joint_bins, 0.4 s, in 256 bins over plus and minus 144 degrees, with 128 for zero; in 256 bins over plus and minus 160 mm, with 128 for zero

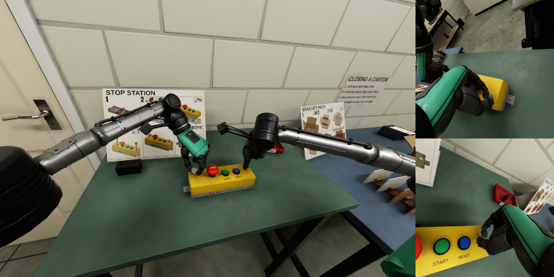R joints 88 79 -77 131 53 -94 90, 451 -317 957, 0 0 -100, 76 -65 0, 8, tips 15 31 124, 16 62 125, 7 45 63, -10 41 57, -22 41 51. L joints 97 -5 -84 46 122 -92 -88, 476 -129 959, 0 -1 -100, 78 63 -1, 7, tips 18 -31 124, 16 -62 125, 7 -45 63, -10 -43 56, -22 -42 51. Torso joints 225. Base. Camera 153 -33 1297, 78 -33 -53, -36 -93 5

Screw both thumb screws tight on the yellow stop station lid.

126 138 129 128 136 152 96 29 128 118 130 127 138 130 128 128 128 128 128 128 128 128 128 128 142 126 151 123 150 161 28 127 138 130 126 118 130 128 129 129 128 129 128 128 129 128 128 128 128 128
